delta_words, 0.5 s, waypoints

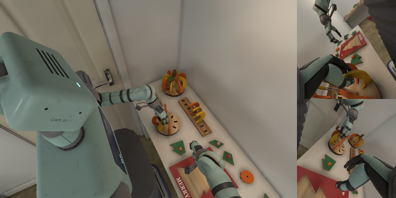R 138 784 244, 0 100 0, -7 0 100, 42, tips 13 12 105, 18 66 105, 3 67 105. L -2 813 438, 4 100 -4, -75 5 66, 15, tips 12 -25 104, 20 -53 105, 6 -53 105. Base. Camera 936, -8 80 59, 100 10 0

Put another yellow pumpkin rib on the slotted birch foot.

R open 1t500500500m500500500 L right 20 up 27 away 4 cw 1 open 2t501501500i500499500m499499500 B500500500
